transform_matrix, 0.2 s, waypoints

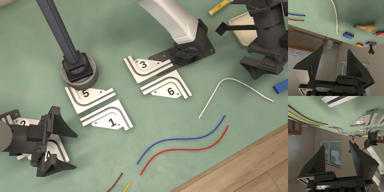R 221 -81 96, 37 79 -49, -93 32 -20, 75. L 216 439 113, 61 21 -77, -33 94 0, 75. Camera 366 43 763, -29 12 -95, 40 92 0
right matrix: 0.000 -0.928 0.374 0.221 -0.531 0.316 0.786 -0.081 -0.847 -0.199 -0.493 0.096; gripper: 0.075
left matrix: -0.722 -0.333 0.607 0.216 -0.257 0.943 0.211 0.439 -0.642 -0.004 -0.767 0.113; gripper: 0.075

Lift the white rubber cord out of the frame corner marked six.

done
